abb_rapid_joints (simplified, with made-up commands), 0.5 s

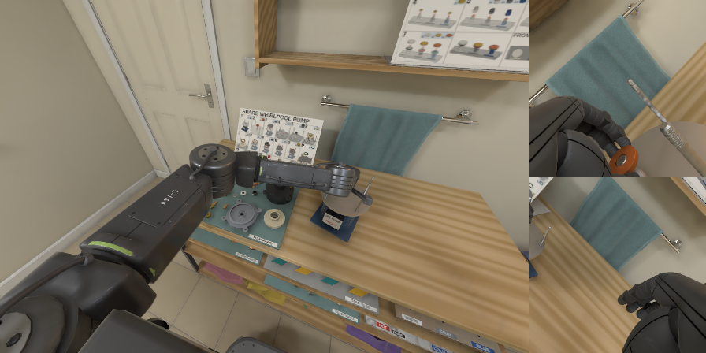R joints 26 109 -4 119 99 -68 29, 419 -385 382, 0 0 -100, 100 0 0, 81, tips 13 -10 103, 18 89 104, 3 90 105, -11 90 102, -24 88 86. L joints 85 8 -98 81 30 -54 79, 622 -117 184, 31 -15 -94, -88 31 -35, 20, tips 13 -23 104, 21 -56 105, 5 -56 105, -8 -35 48, -18 -34 44. Torso joints 713. Base. Head 18 42. Camera 133 24 610, 71 23 -67, 31 -95 0
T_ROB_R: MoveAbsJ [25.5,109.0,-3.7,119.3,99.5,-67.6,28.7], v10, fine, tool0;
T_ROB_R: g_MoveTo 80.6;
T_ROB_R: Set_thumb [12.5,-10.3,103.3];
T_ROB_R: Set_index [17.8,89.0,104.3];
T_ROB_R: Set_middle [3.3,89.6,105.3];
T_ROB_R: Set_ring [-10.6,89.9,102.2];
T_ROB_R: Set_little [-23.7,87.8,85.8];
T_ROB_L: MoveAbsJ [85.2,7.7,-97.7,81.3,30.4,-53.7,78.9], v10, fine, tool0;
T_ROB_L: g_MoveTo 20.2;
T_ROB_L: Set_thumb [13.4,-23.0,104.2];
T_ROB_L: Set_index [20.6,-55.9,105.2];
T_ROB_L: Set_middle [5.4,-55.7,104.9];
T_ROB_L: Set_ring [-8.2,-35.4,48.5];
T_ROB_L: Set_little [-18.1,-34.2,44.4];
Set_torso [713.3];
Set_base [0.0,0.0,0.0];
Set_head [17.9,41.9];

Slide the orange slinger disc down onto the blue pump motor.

T_ROB_R: MoveAbsJ [26.0,108.8,-4.5,119.6,99.0,-67.3,28.9], v10, fine, tool0;
T_ROB_L: MoveAbsJ [84.2,7.4,-99.0,80.5,28.9,-52.7,80.3], v20, fine, tool0;
T_ROB_L: g_MoveTo 5.5;
T_ROB_L: Set_thumb [13.8,-29.4,103.0];
T_ROB_L: Set_index [19.0,-50.8,103.7];
T_ROB_L: Set_middle [5.2,-51.5,103.3];
T_ROB_L: Set_ring [-8.2,-35.5,48.2];
T_ROB_L: Set_little [-17.8,-34.3,44.3];
Set_torso [716.3];
Set_base [0.0,-0.1,0.0];
